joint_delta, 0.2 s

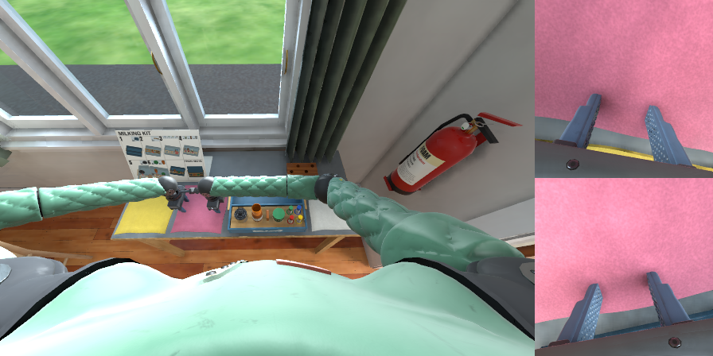R joints 44 3 -92 86 44 -83 -2, 512 259 21, 0 0 -100, 100 -3 0, 51. L joints 46 68 -94 108 55 -55 -39, 516 441 20, 0 0 -100, -100 2 0, 50. Torso joints 886. Base. Head 0 57. Camera 132 8 901, 53 0 -84, 0 -100 0

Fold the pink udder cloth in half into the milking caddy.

R499500499497499502499500 L498498500497499502500500 B500500500 E500500
